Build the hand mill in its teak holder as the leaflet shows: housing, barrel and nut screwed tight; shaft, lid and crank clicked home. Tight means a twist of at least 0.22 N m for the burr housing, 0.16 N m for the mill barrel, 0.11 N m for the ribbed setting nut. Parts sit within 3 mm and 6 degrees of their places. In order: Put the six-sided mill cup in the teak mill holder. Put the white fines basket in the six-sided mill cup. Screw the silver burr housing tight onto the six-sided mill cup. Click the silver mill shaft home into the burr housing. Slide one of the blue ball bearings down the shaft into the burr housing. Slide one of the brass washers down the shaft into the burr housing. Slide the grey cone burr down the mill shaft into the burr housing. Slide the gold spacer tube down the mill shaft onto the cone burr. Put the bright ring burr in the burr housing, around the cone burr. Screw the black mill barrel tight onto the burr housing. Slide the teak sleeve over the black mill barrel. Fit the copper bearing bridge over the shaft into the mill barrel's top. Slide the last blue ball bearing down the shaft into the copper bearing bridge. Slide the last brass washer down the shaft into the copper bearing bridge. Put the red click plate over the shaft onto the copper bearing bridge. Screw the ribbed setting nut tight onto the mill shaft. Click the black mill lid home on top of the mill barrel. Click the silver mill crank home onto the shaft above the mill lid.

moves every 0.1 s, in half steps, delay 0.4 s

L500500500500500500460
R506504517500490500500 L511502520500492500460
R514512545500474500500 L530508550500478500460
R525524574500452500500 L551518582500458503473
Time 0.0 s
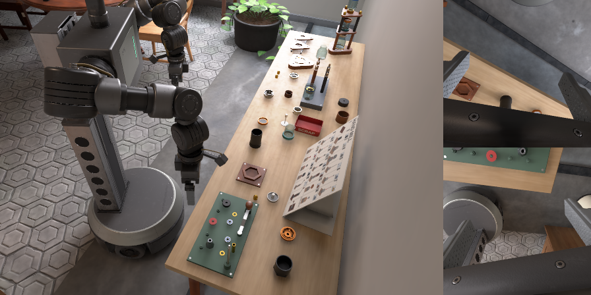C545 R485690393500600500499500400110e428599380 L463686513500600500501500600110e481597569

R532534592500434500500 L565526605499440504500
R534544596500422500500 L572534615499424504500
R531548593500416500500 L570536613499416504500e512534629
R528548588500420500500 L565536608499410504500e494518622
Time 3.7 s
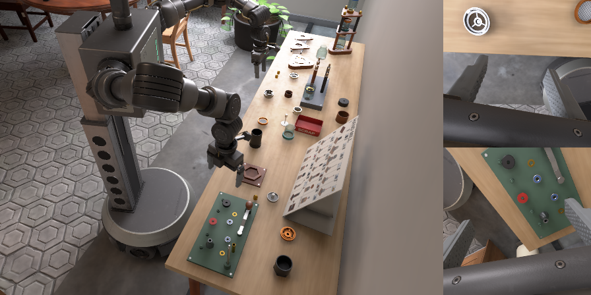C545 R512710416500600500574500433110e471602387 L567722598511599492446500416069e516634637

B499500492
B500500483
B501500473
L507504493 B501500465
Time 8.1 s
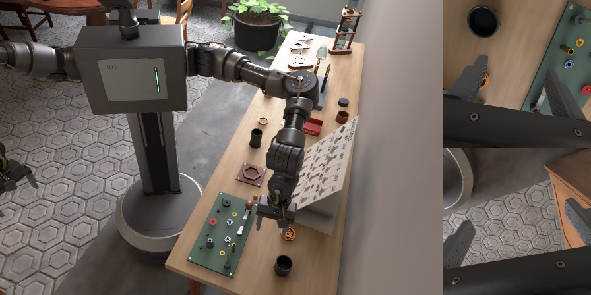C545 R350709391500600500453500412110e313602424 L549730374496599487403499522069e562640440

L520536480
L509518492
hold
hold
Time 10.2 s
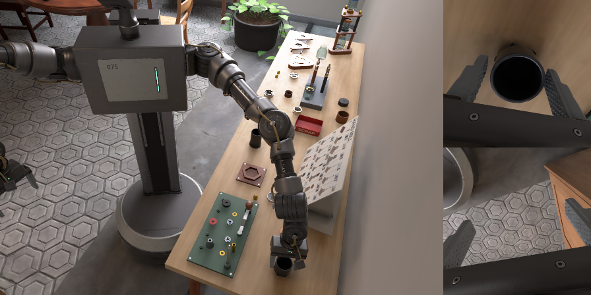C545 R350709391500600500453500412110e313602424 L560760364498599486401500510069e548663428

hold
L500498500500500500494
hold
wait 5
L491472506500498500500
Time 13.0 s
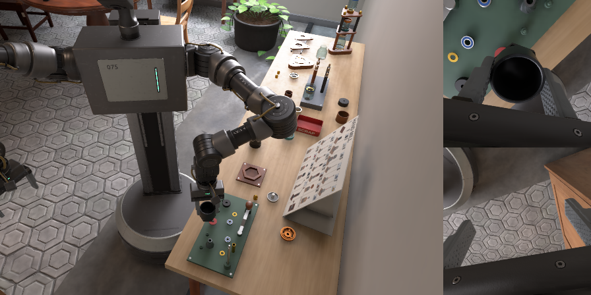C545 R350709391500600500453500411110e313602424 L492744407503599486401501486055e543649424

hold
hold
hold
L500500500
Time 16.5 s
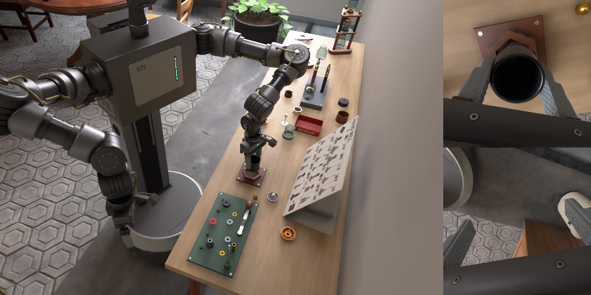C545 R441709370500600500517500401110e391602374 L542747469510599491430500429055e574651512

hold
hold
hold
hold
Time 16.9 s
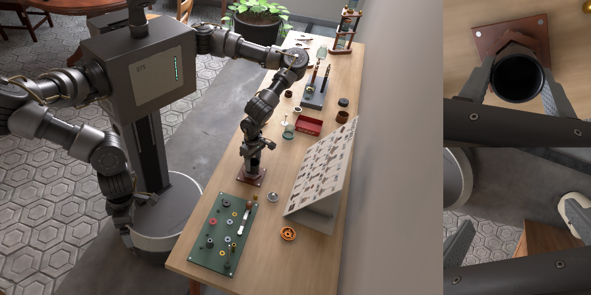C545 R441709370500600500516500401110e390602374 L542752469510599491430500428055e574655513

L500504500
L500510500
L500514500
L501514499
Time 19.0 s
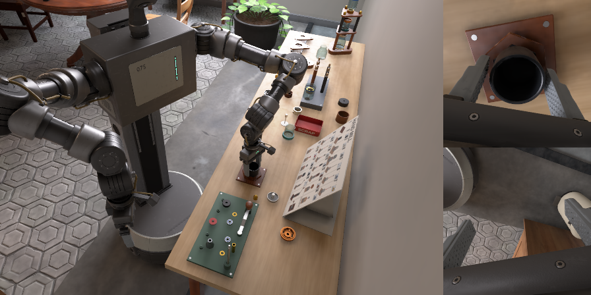C545 R441709370500600500516500401110e391602374 L542756469510599490431500428066e574657513

L564510394511502511500
L565540393511504511500
L554554410508504509460
L541560434504502504460
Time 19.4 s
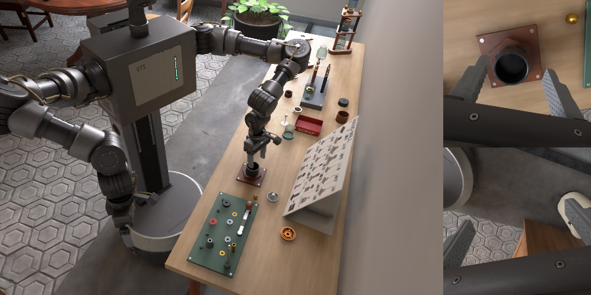C545 R440709370500600500516500401110e391602374 L547739462508599492430500429066e573644510

L526552460501502501460
L511534483
L503514497499500499472
L500504500
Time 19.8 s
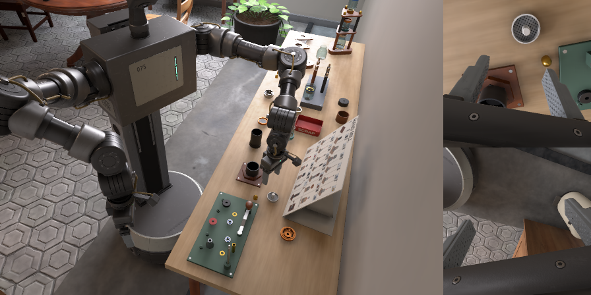C545 R441709370500600500516500401110e391602374 L559746443500600499428500430066e566651496

hold
hold
hold
hold
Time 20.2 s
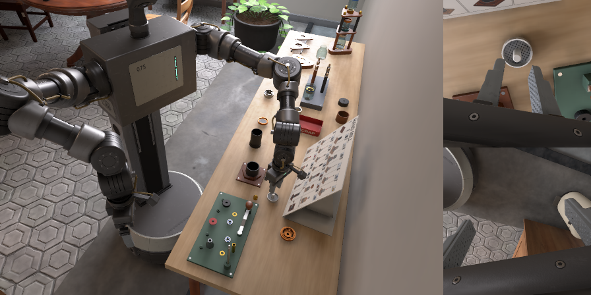C545 R441709370500600500517500401110e391602374 L561752439500600500428499430024e564654494

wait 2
L499524501
L499548501503500500500
L499556501
L499544499
L500524500
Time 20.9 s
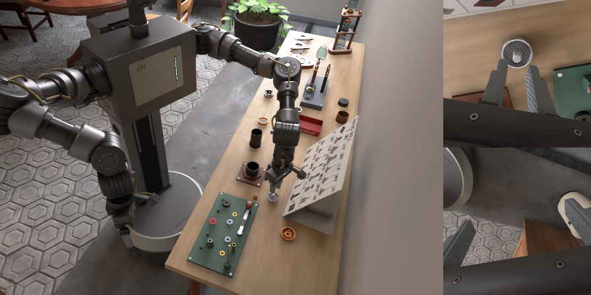C545 R440709370500600500516500401110e391602374 L561752439500600499428500430024e564655493

L499510501
hold
L499500501500500500485
hold
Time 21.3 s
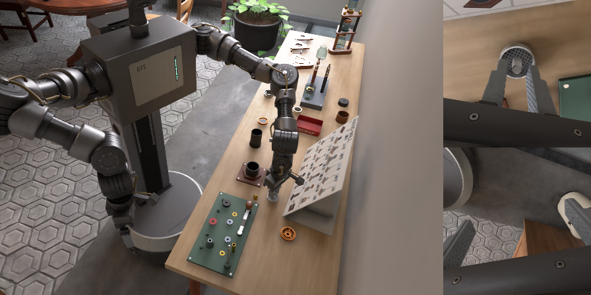C545 R440709370500600500516500401110e391602374 L561761439500600501428500430024e561661491

hold
hold
hold
hold
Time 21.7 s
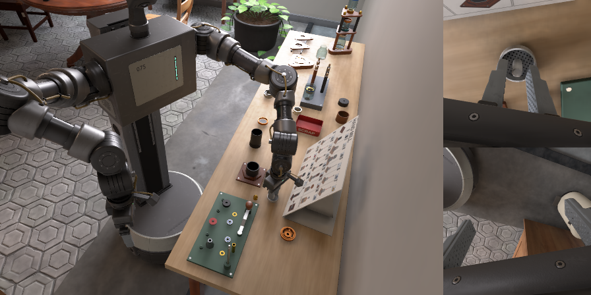C545 R440709370500600500516500401110e391602374 L561762439500600501428500430017e561661491

hold
L499476504
L494450511e517460517
L482424530e530440535
L467418555e538440550
Re500500500 L455422576e542446565
Re500498500 L446438590e538458569
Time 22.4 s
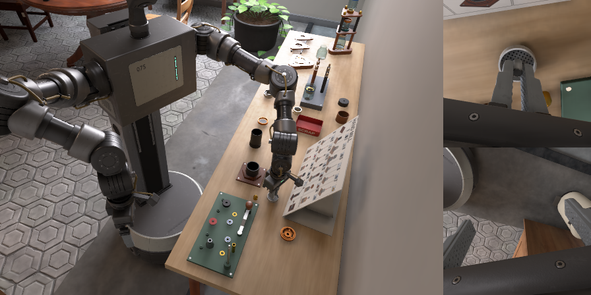C545 R441709370500600500516500401110e391602374 L561759440500600501428500430011e563658493

Re500496500 L440460599e534474565
L439480597e527488555
L450508580
L464526558
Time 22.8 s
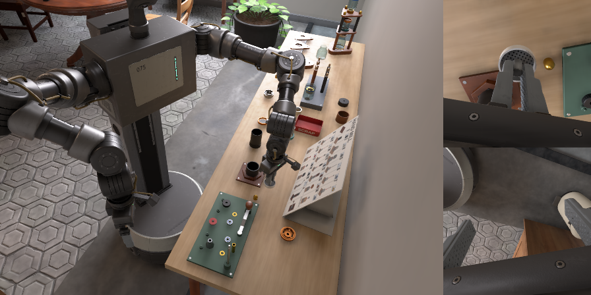C545 R440709370500600500516500401110e390602374 L554744451500600500428500430011e570647504

L480528531
L493516513
L499506501
L500502500
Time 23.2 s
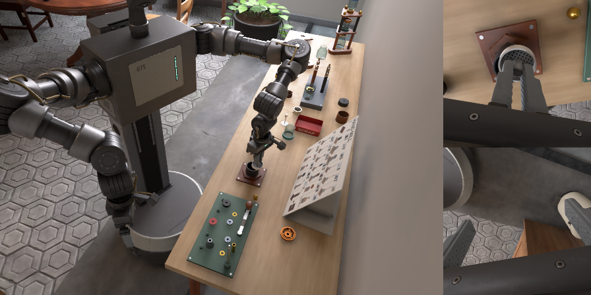C545 R440709370500600500516500401110e391602374 L542742469500600500428500430011e574648513

hold
hold
L501504499
L501510499
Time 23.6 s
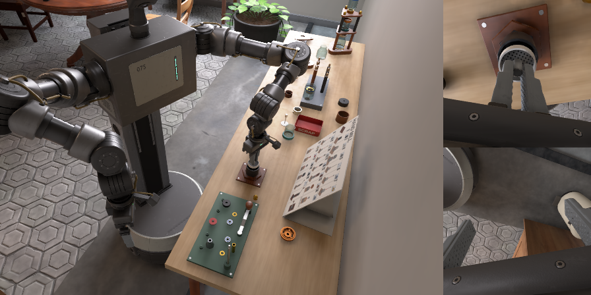C545 R440709370500600500516500401110e391602374 L541745470500600501428500430011e574649513

L500516500499500501500
L499520501
L501530501
L500538500
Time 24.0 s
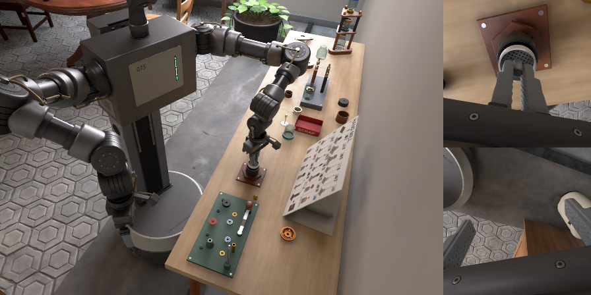C545 R440709370500600500516500401110e391602374 L542746470500600501428500430011e574650513

L500542500
L500538500499500499500
L500524500
L500510500
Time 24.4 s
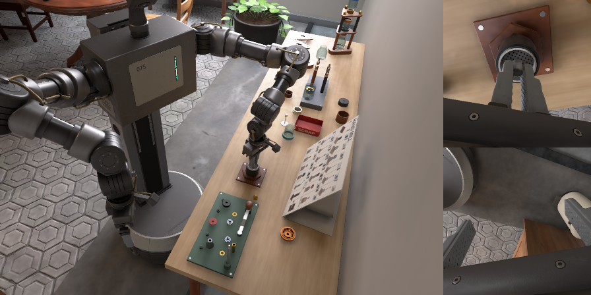C545 R440709370500600500516500401110e391602374 L542751470499600500428500430011e574654513

hold
hold
L499500501500500500506
hold
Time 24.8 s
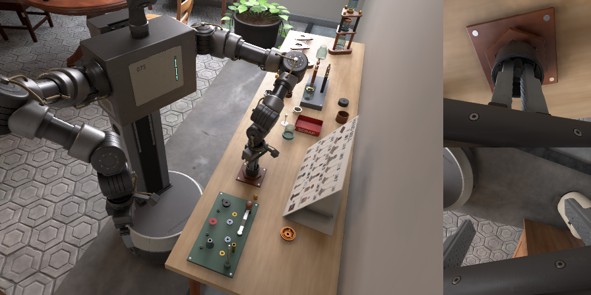C545 R440709370500600500516500401110e391602374 L542756470500600500428500430011e573658513

hold
L500500500
L500482500
L500446500
L514420509500498500500
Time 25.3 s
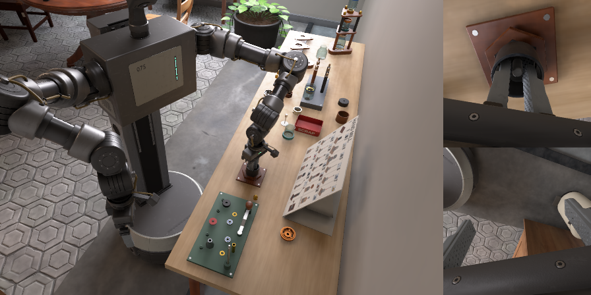C545 R440709370500600500516500401110e391602374 L541756470500600500428500430017e573658513

Re500500500 L540416528500492500500e520432548
L561436558500484500500
L573460588500476500500
L573484608501470501500
L568494616501466501500
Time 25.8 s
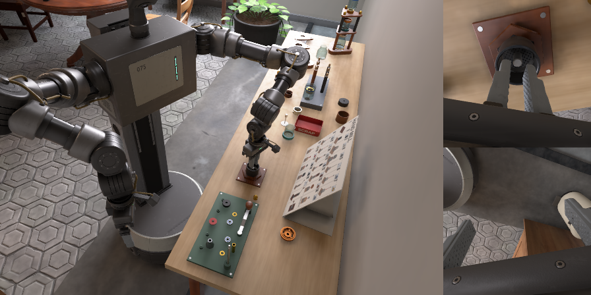C545 R440709370500600500517500401110e391602374 L543746471500600499429500430017e576649517

L560500620501464501540
L556502622501462499540e495502640
L552504623501460499540e485498639
L548506625500456500540
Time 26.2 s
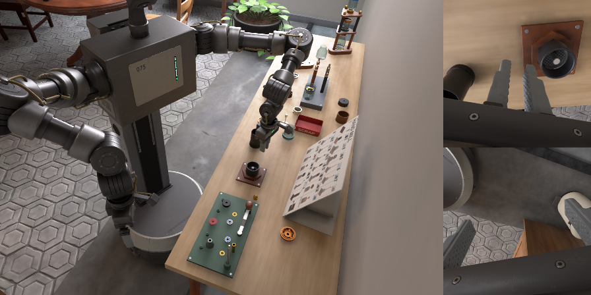C545 R441709370500600500517500401110e391602374 L557739488500600499442499419017e580645542

L543508626500454500540
L542508627501454499540
L539510627501454499537
L535510629500454500500
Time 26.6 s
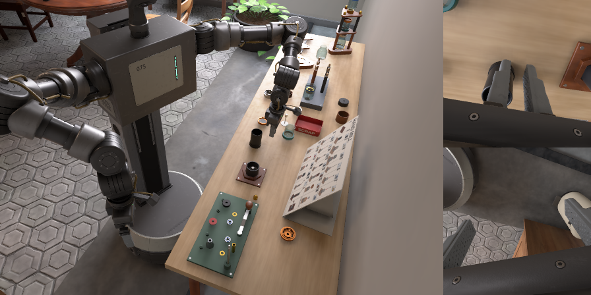C545 R440709370500600500516500401110e391601374 L567739513500600500465500406017e577645571

L529512629500456500500
L529512632500454500500
L526514632501456499500e426516587
L524514632501456499500e426518579
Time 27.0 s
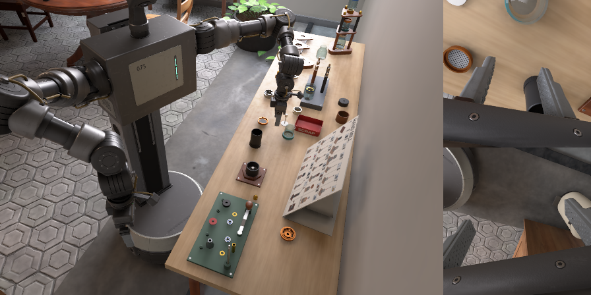C545 R440709370500600500516500401110e391602374 L575741538500600500497500400066e566648596

L518516629500460500500
L515516632500462500500
L511518633501464501500
L507518634501466499500
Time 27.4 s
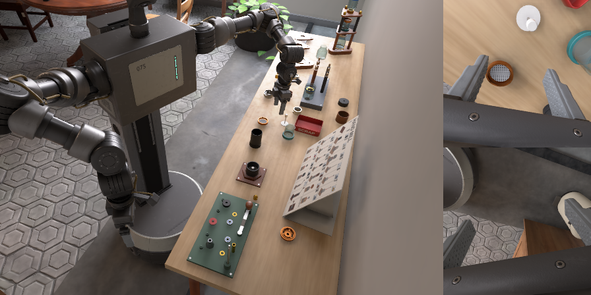C545 R440709370500600500516500401110e391602374 L580743564500600499527499404068e551651615

L498518629501472499500
L488520627501478499500
L480518610501484499500
L470518589
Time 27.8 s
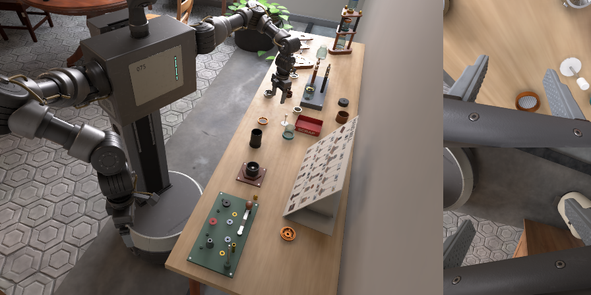C545 R440709370500600500516500401110e391602374 L583747590499600499551500414068e538653625

L473514555
L480508525
L491504506
hold
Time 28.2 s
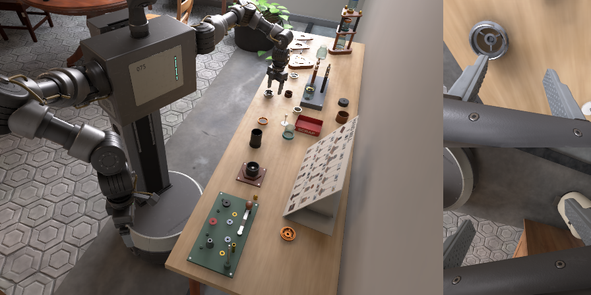C545 R440709370500600500516500401110e391602374 L580751614500600500563500422068e528652631

L500500500
hold
hold
hold
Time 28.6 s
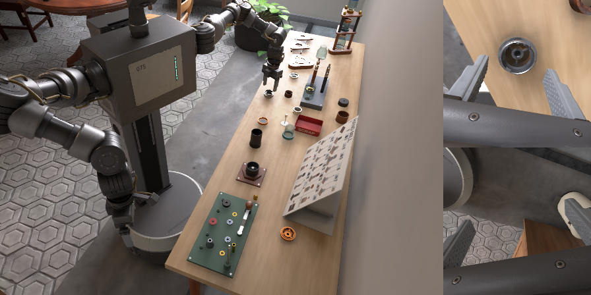C545 R440709370500600500516500401110e391602374 L576752619500600500563500422068e525652633

hold
L501528499
L501554499
L503562500500500503500e527528485
L501550501e518520487
L501528499500500500500
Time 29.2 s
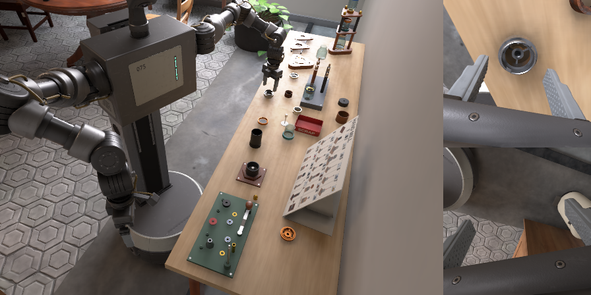C545 R440709370500600500517500401110e391602374 L576754619500600500563500422068e526652632

hold
hold
L500498500500500500480
hold
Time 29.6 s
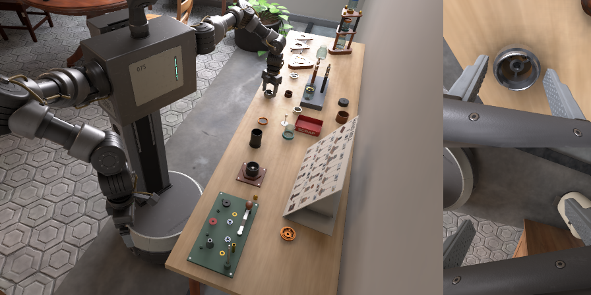C545 R441709370500600500516500401110e391601374 L577764619499600500563500422068e530656630

hold
hold
hold
hold
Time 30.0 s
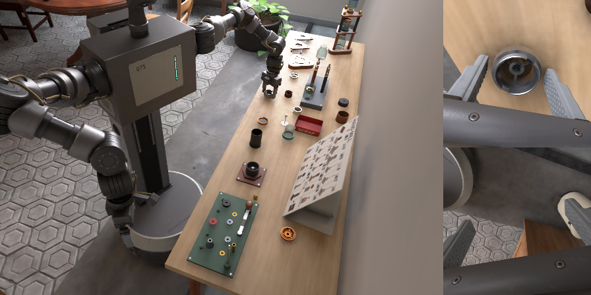C545 R440709370500600500516500401110e391602374 L576764619499600500563500422067e530656630

L500500500500500500492
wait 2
L504482484500496500500
L507462462500492500500
L507450425500484500500
L499452394500478500500
L493456374500472500500e528504483
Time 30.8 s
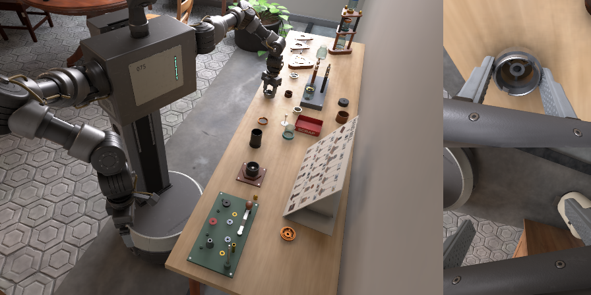C545 R440709370500600500516500401110e391602374 L576764619499600500563501422054e530656630

L489460370500468500500
L483464370500462500500e557488463
L478466367500460500500e567484454
L474470366499458501500
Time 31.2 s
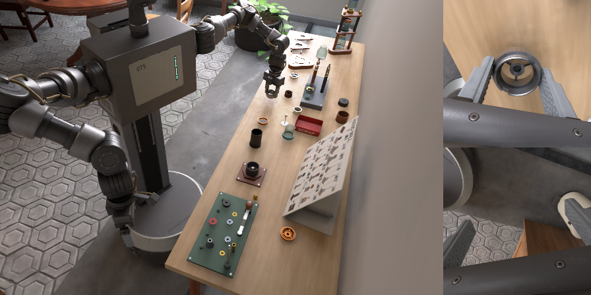C545 R440709370500600500516500401110e391602374 L577755603500600500572500430054e533654628

L475470364499456501500
L472474367499452501500
L471476368499452501500
L468478368499452501500
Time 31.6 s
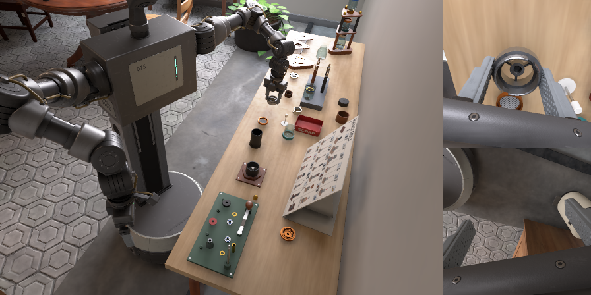C545 R440709370500600500516500401110e391602374 L574748577500600501587500450054e545652620

L466478367500452500500
Re500500500 L465480366500452500500e578476363
L464482367500452500500e568472356
L464482367499454501500e553476346
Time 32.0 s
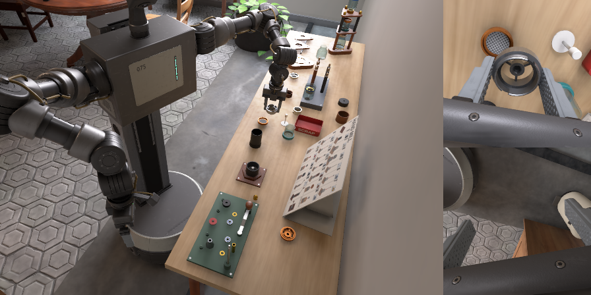C545 R441709370500600500516500401110e391602374 L569743551500600500598500479054e562650603

L459486368499454501500e540482345
L459490368499458501500
L458492370500460500500
L454498371500464500500
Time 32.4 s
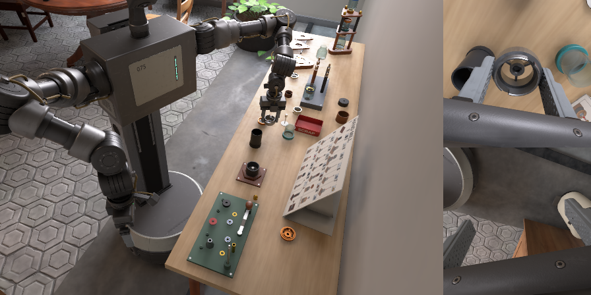C545 R441709370500600500516500401110e391602374 L563739525500600500599500511054e576645574

L451504371500466500500
L448514377499472501500e481510361
L448524391499478501500e472516373
Re499500499 L455536415
